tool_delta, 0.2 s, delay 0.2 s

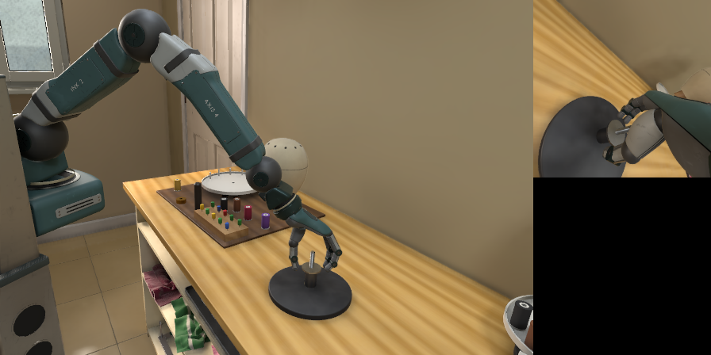R 116 436 699, 1 99 -17, 100 0 7, 55, tips 15 12 124, 24 82 125, 7 82 125. Camera 1308, 1 32 95, 100 -3 0

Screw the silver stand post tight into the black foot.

R501500504500500500501t500500500i500500500m500500500
